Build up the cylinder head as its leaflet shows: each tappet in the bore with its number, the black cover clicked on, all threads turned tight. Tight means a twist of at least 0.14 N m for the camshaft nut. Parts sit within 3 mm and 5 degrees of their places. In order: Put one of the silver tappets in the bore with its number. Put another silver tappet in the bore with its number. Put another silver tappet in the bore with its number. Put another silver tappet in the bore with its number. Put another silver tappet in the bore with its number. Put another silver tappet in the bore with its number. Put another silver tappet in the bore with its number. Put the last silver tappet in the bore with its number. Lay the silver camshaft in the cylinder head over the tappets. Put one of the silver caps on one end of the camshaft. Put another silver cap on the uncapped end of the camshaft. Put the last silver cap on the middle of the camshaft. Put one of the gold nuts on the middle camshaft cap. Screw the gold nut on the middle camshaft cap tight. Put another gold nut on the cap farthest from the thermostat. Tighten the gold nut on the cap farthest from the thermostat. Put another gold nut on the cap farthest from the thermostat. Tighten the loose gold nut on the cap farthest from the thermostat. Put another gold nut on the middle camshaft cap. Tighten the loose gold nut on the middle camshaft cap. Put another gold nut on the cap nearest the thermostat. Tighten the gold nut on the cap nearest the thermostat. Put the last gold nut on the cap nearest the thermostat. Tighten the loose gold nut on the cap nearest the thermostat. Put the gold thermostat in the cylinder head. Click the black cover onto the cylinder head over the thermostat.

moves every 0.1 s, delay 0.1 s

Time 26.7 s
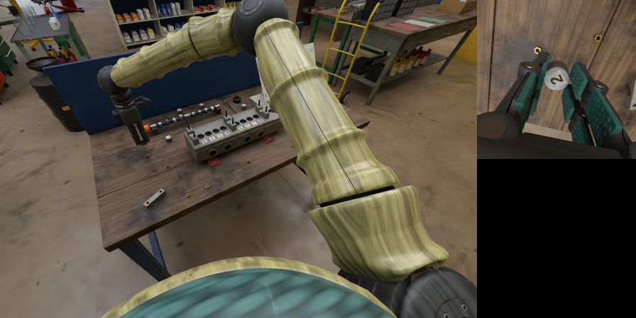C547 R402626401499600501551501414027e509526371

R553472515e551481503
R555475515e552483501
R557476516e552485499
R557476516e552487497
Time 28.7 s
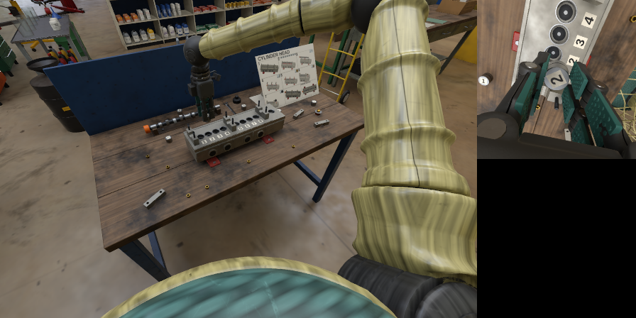C547 R464614420500600500552500415027e567516370

R498534503
R499529501
R500520500
R500510499
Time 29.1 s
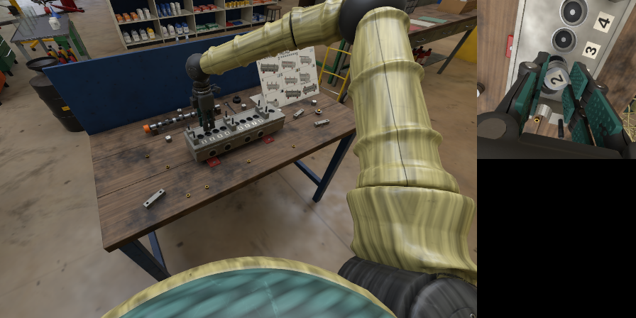C547 R463628420500600500552500414027e564522373

hold
hold
hold
hold
hold
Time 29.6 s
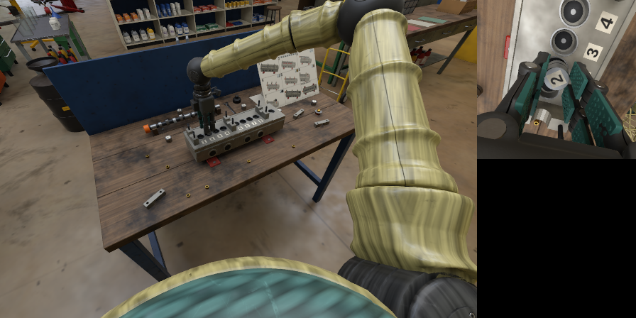C547 R464629420500600500552500414027e564522374

hold
R499499500
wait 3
R500501499
R499503499
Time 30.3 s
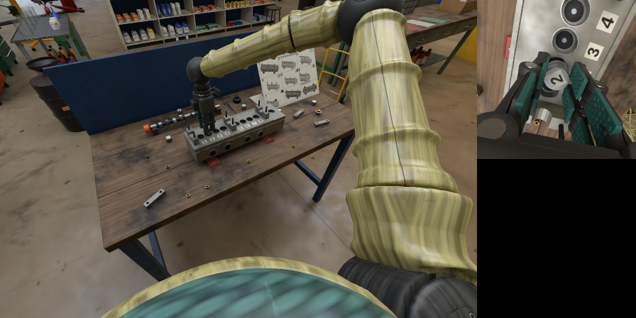C547 R463629420500600500552500414027e564522374

R499504500
R499504500
R500504499
R500504499
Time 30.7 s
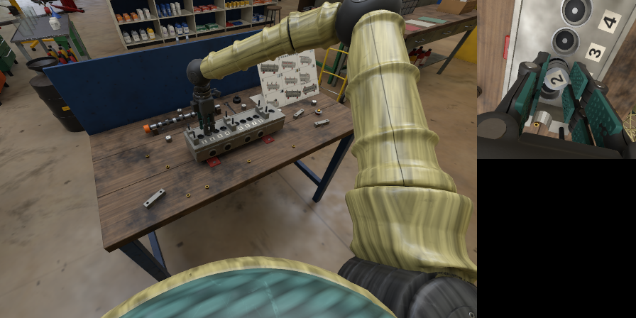C547 R463631420500600500552500414027e563523374

R500504500
R499505500
R500506500
R500506499
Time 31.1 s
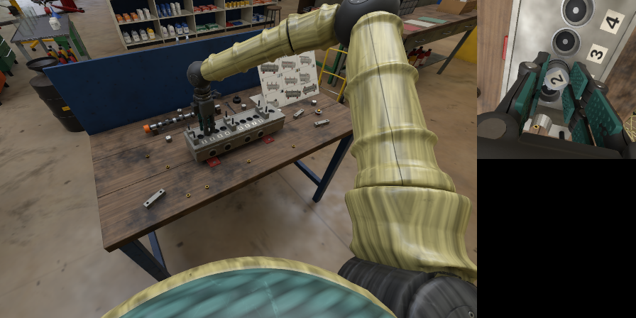C547 R463633421500600500552500414027e563524374

R500504499e502506502
R500504499e502506502
R500504499e501503501
R500502499500501500500
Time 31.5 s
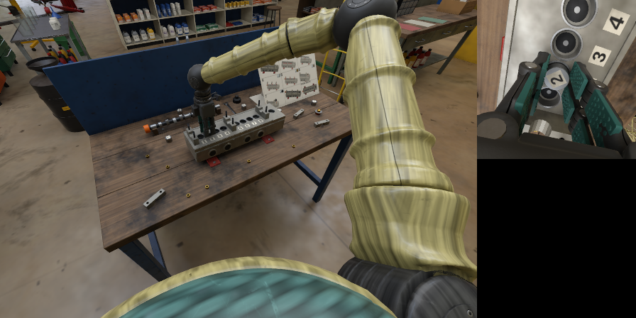C547 R463635420500600500552500415027e563526375

hold
R500500499500500500500
hold
R500500499500500500510
R500500499500500500509
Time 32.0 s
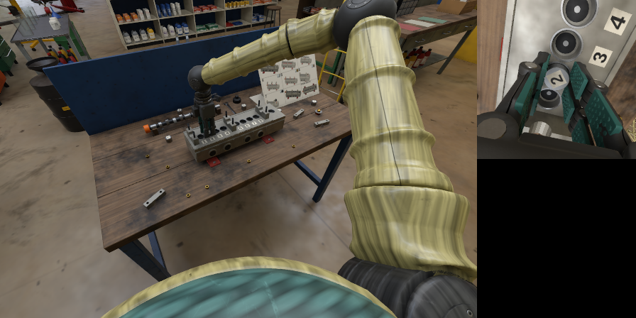C547 R463636420500600501551501414027e563526375

hold
hold
R499492500
R499478500
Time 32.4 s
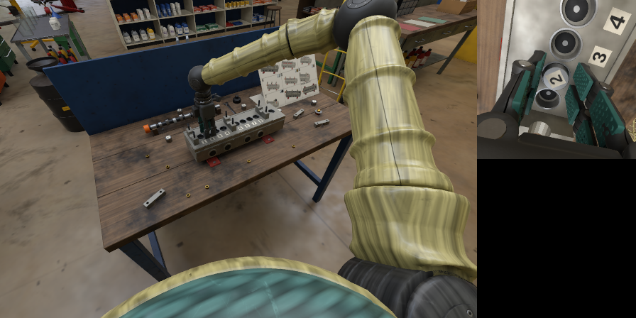C547 R463636420500600501551501414036e563526375

R495465501
R487456503e495485494
R471459507500500500503e479490498
R455473513e459497503
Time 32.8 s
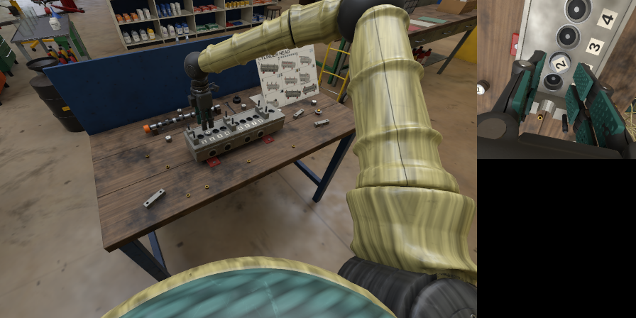C547 R461622421499600501551501414037e562520373

R443489515499500499507e445506506
R440502516e440515507
R441512516
R444520515501501501500
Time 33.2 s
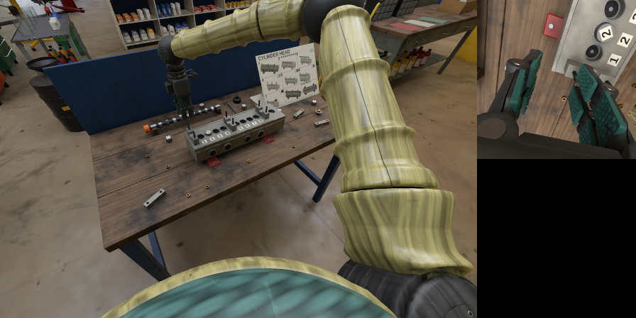C547 R439615427500600499551499414045e541522375

R449531514
R457542512e452538504
R469549508501500500500e464539503
R481551505e476536503
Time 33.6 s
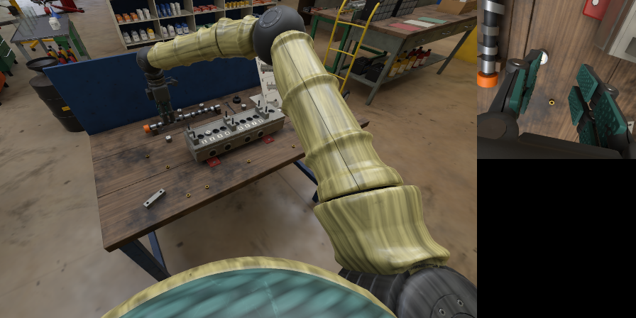C547 R417628433500600499551499414045e517535376

R491545503
R497536501
R500524500
R500510499
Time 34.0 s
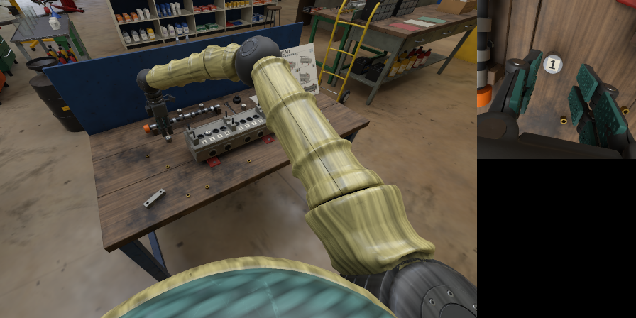C547 R411648435500600499551499414045e509549377

hold
R500500500
hold
R500505501
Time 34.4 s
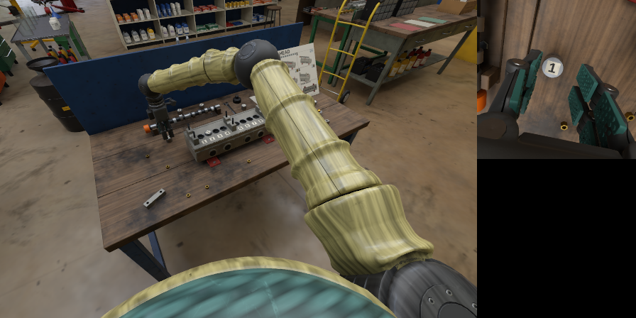C547 R411649435500600500551500414045e509549377

R501512503
R502516504
R501516504
R500511502
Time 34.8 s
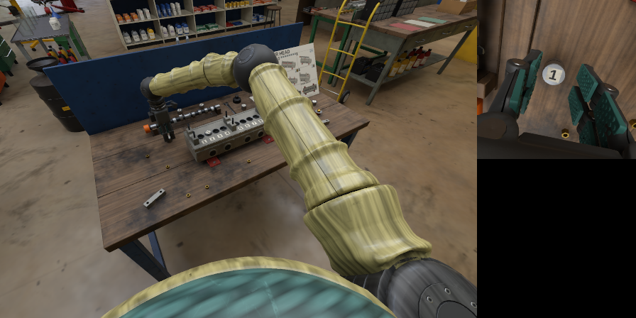C547 R411654436500600500551500414045e508552378

R500505500
hold
R500499500500500500478
hold
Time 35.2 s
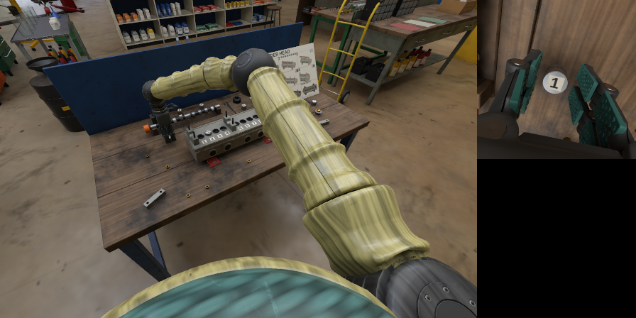C547 R412657436500600500551500414045e507554378

R500500499
hold
hold
R500500500500500500493
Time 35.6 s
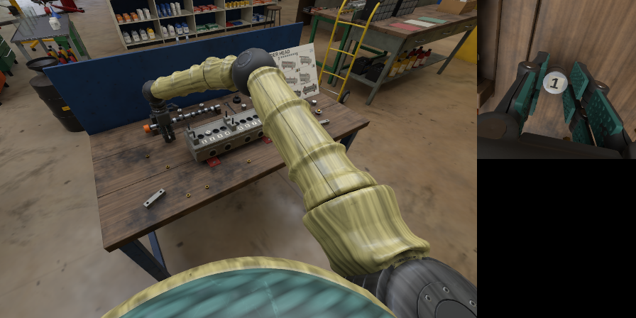C547 R412657436500600500551500414029e507554378

R500500500500500500504
hold
hold
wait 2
R500491500
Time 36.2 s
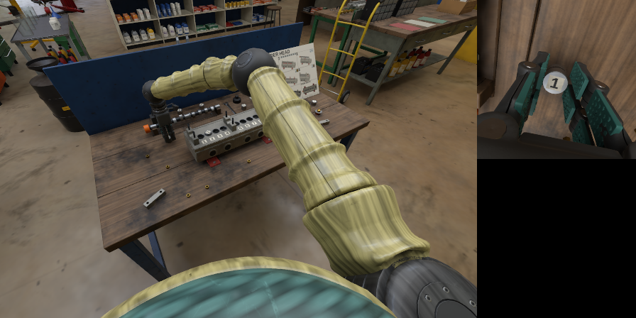C547 R412657436500600500551500414029e507554378

R500481500
R502469499e510483499
R505461497e513477499
R511453495e518468498
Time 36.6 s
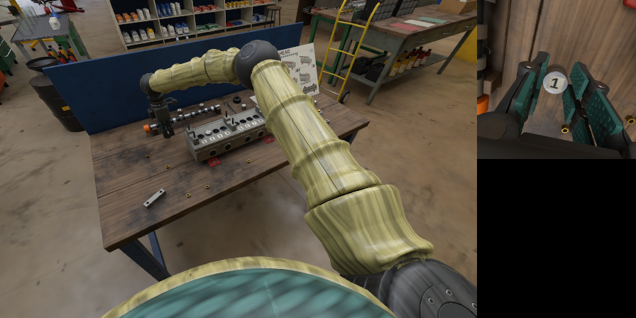C547 R413645436500600500551500414029e511546377

R517449491e526465498
R525449488e534462497
R532453486e539461495
R538458483e545465495
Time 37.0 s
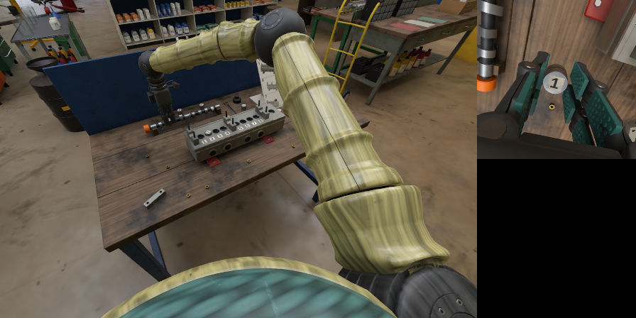C547 R421626432499600501551501414029e520534376

R542463481e549469494
R546470479e552472492
R548479478e552477491
R548497478e549486493
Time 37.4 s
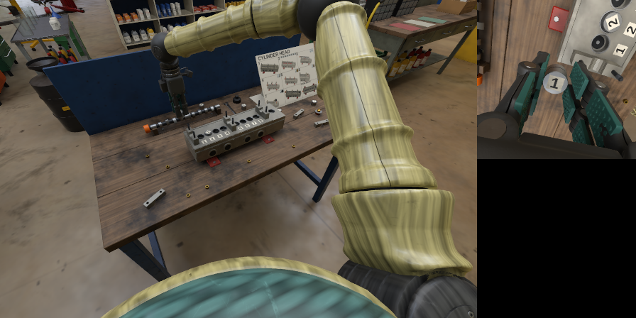C547 R442610423499600501551501414029e547517373

R544516481e542497496
R529532488e525508502
R514540494e509514506
R505537497e500514506
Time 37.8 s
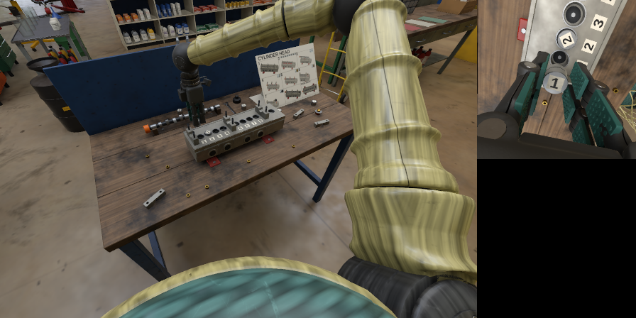C547 R455619417500600500551500414029e559517372

R501527498e498512505
R500513499
hold
hold
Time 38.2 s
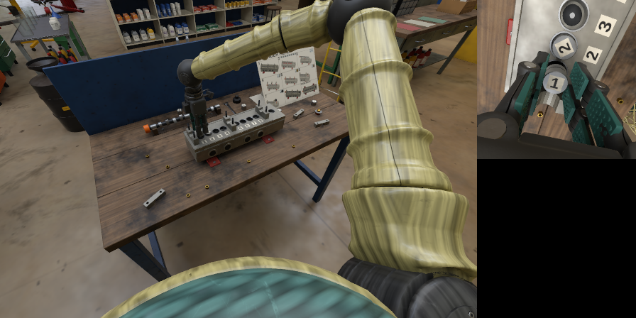C547 R456629416500600500551500414029e558522374

hold
R500500500
R500502500
R499504499
R499504499
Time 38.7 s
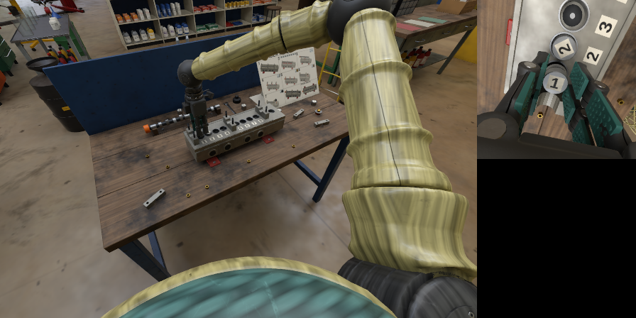C547 R456630417500600500551500414029e558522374

R500504500
R500504500
R500504500
R499504500
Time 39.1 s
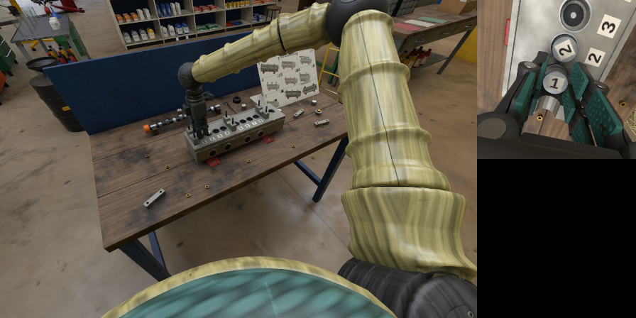C547 R456632417500600500551500414029e558523375

R499505500
R500505499
R500504499
R500504500
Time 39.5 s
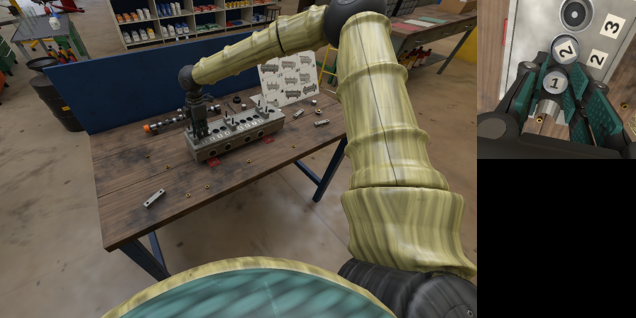C547 R456634416500600500551500414029e557524375

R500503500
hold
hold
hold
R499500500500500500510
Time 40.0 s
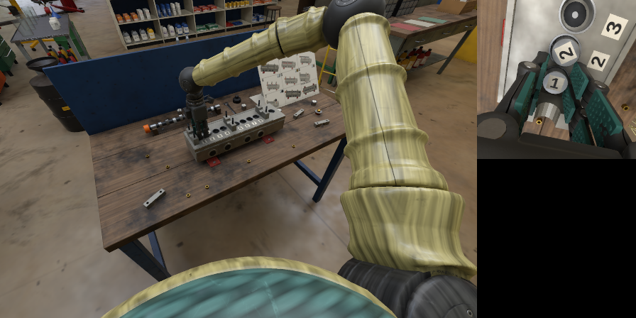C547 R456636417500600500551500414029e557524375

R499500500500500500507
hold
hold
R500492499
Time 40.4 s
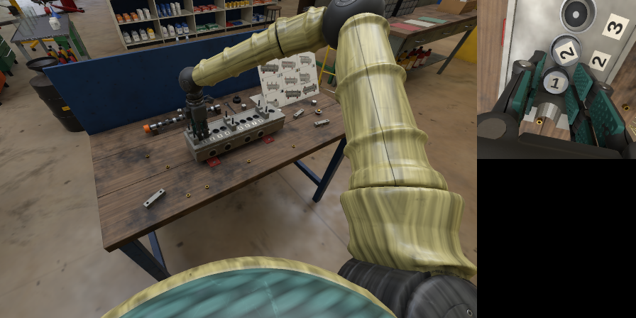C547 R456636417500600500551500414036e557525375

R500478499
R506466504500503500500e512487493
R517460513500508500500e520487492
R530466524500514500500e524489492
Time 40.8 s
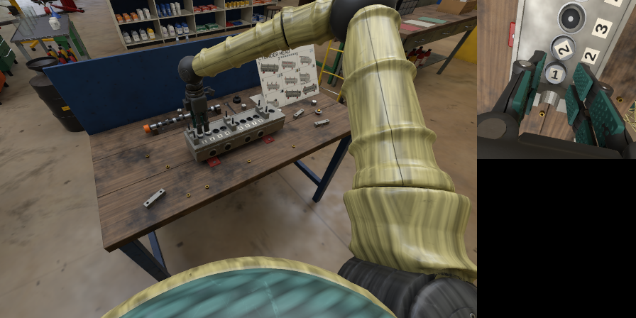C547 R458625418500600500548500412036e559521374

R541477533500519500500e526493493
R547489537500521500503e526498494
R548494540500522500500e524502496
R549497540500523500503e521504497
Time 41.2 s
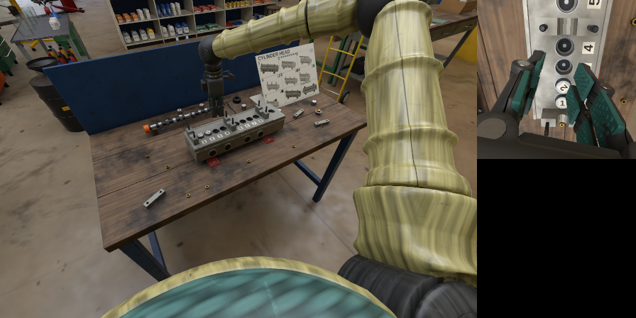C547 R476616433499600500521500402039e571518370

R549499539500523499500e518506498
R549500539500522499500e516508499
R549499540500522500500e515508499
R549499539501523500504e511508501
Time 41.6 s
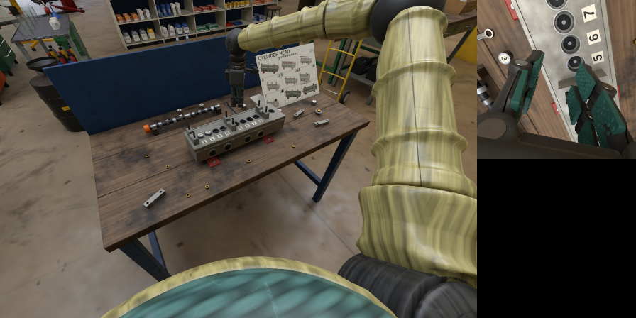C547 R501616453499600499482499402041e581522369

R549499539501523499500e508508501
R549499539501523499500e505510503
R547499539501522499500e502512504
R548500540500522499500
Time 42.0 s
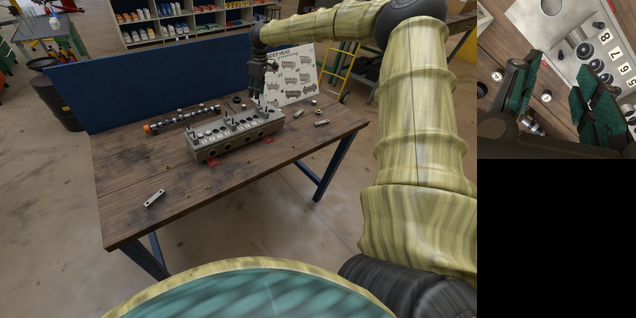C547 R520615468500600500453500412045e583525370

R549501540501523500500
R547506539501522500500
R546515537501521499500
R540528534501519499500e487536514
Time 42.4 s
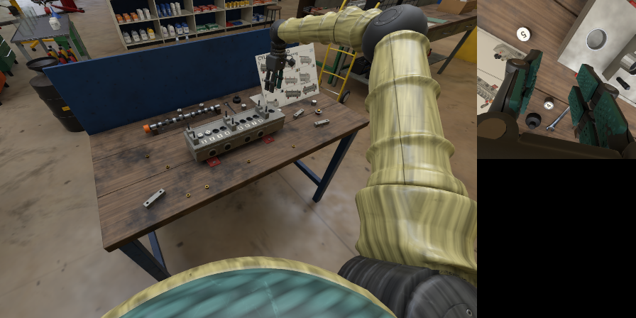C547 R541617485499600499427499432045e581532373

R532543527501515499500e488542514
R521551518501510499500e489541512
R510552510501506499500
R502545504
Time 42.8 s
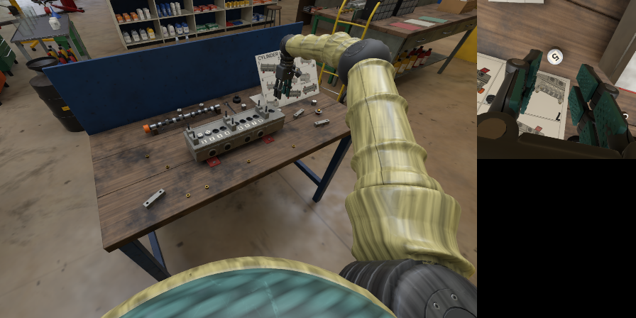C547 R554639496500600499414500449045e574553380

R499535500
R499523499
R499510499
hold
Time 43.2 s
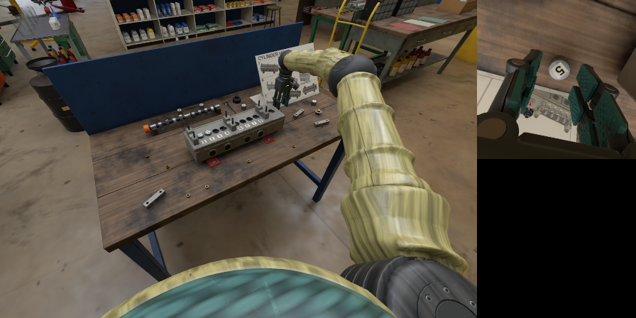C547 R554650496500600500414500449045e573559381

hold
hold
hold
R499507497
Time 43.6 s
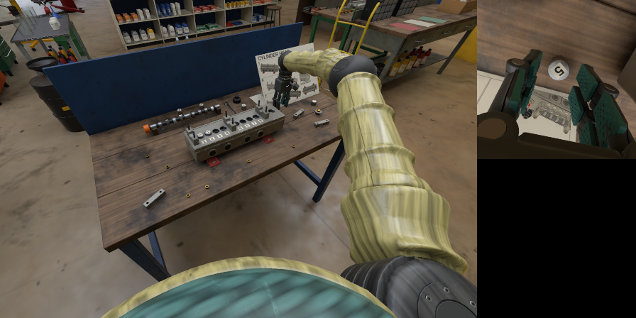C547 R554650496500600500414500449045e573559381

R499515495
R500517496
R500513498
R499507498
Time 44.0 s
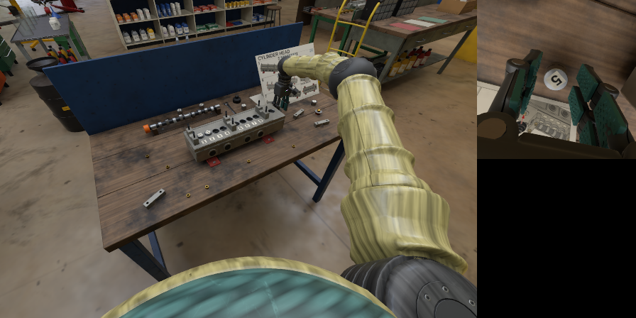C547 R554656495500600500414500449045e574561381

R499501499
hold
R499499499500500501478
hold
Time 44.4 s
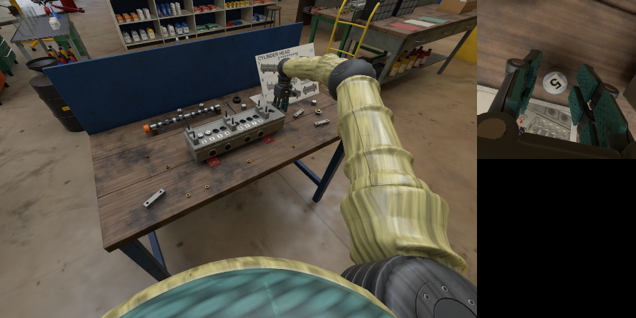C547 R554657495500600500414500449045e574561381

R500499500
hold
hold
R499499499500500499493
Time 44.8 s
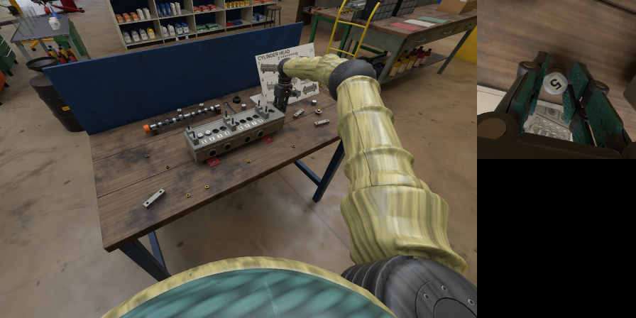C547 R554657495500600500414500449029e574562381

R500499499500500499504
hold
hold
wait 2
R499489499
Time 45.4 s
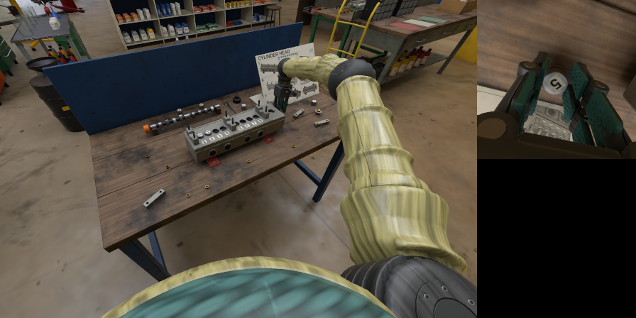C547 R554657494500600500414500449029e573562381

R499478499
R499464499
R498454498e509478494
R495445495500497500500e511470493
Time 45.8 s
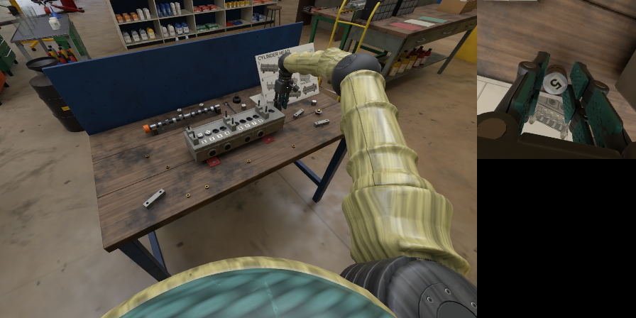C547 R554649494500600500414500449029e575556380

R490442490500493500500e511464491
R481444483500486500500
R472450474499480500500
R464461466499474500500
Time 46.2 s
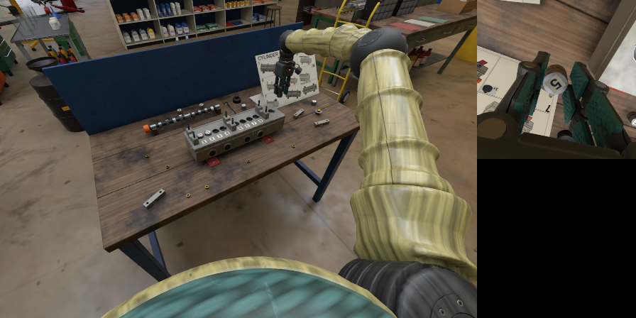C547 R548623489500600501423501437029e582536374

R459472461499469500500
R456482459499467500500e513479488
R454488459499466500500e511485490
R454491458499466500500e507487492
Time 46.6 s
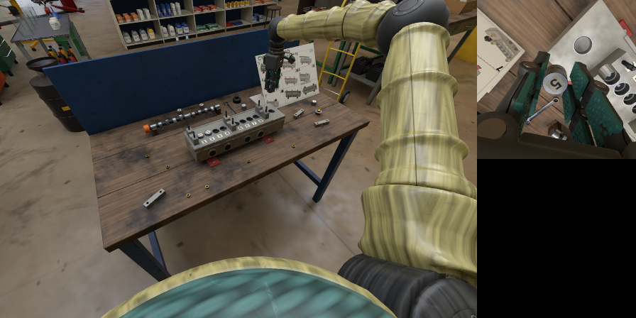C547 R533612475500600501453501412029e587527370

R454491458499466500500e504489494
R455494458499466500500
R455498459499467500500
R455509459499467500500e496499501
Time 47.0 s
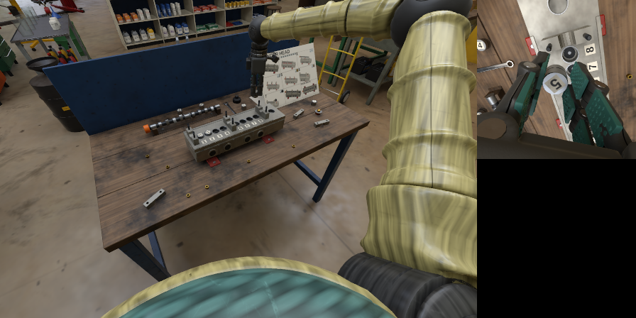C547 R514608457500600501502501400029e589521366

R458520462499469500500e494506505
R469534471499476501500
R480541482499485501500
R490539491499493501500
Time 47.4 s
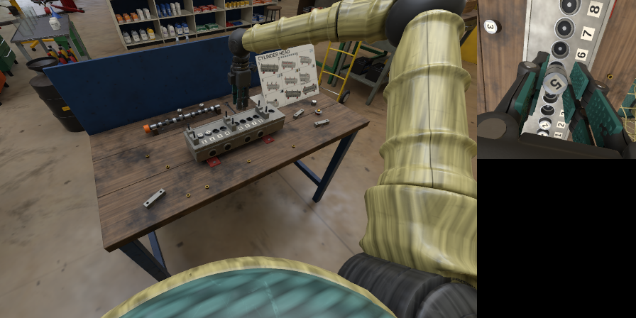C547 R497616442500600501545500411029e587522368

R497530496e497514507
R500516498
R500504499
hold
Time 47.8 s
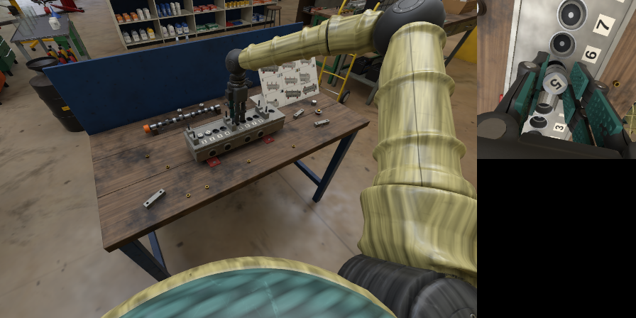C547 R495629439499600500550500414029e585528370

hold
R499500500
R500502501
R499503501
